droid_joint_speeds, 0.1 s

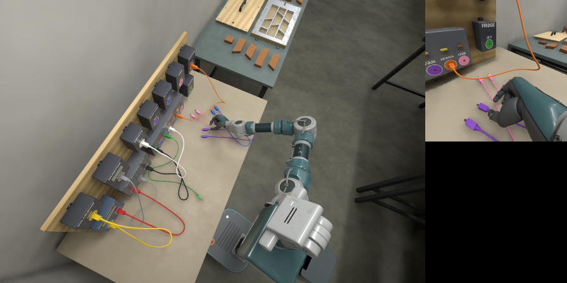R joints 46 78 -78 99 -164 28 -53, 553 -391 54, 42 40 -82, 70 -71 1, 9, tips 15 29 125, 15 64 125, 6 44 74, -10 40 66, -22 39 59. Torso joints 778. Base. Camera 277 154 1211, 17 -37 -91, -81 -58 9

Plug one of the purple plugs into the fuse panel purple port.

[-0.67, -0.44, 0.82, -0.23, -0.04, 0.23, -0.25, 0.90, 0.000, 0.000, 0.000, 0.000, 0.000, 0.000, 0.000, 0.000, 0.000, 0.000, 0.000, 0.000, 0.000, 0.000, 0.000, -0.001, 0.000, 0.000, 0.00]
